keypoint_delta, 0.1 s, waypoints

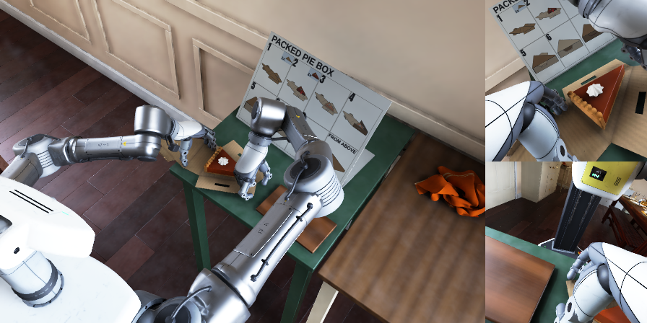R 57 1045 687, 22 96 -15, -70 4 -71, 27, tips 15 20 122, 17 80 123, 7 47 81, -11 43 71. L -120 1042 815, 10 99 -8, -74 2 -67, 83, tips 10 -1 134, 25 -100 135, 7 -102 135, -11 -101 131. Camera 1060, 1 80 60, 100 -1 0

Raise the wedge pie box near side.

R499508497503500503497500497t500500500i500501501m500500500r500500501 L500511499502499503497500495t500499500i500500500m501502501r500500500
